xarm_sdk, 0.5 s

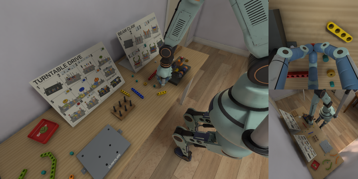R 337 45 750, 0 0 -100, 54 84 0, 4, tips 0 -9 145, 9 4 146, -10 5 146. Base. Camera 108 572 1355, 44 -48 -76, -79 -62 -6
arm.set_servo_cartesian([337.2, 44.6, 750.3, -180.0, 0.1, 147.6])
arm.set_gripper_position(22)
arm.move_thumb(0.0, -8.8, 145.2)
arm.move_index(9.0, 4.3, 145.6)
arm.move_middle(-9.6, 4.9, 145.6)
base.move(0.0, 0.0, 0.0)

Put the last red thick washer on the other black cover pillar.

arm.set_servo_cartesian([338.7, 21.9, 834.3, -180.0, 0.1, 147.7])
arm.set_gripper_position(0)
arm.move_thumb(0.0, -0.4, 140.6)
arm.move_index(-4.5, -2.2, 137.1)
arm.move_middle(3.9, -2.1, 137.2)
base.move(0.0, 0.1, 0.0)
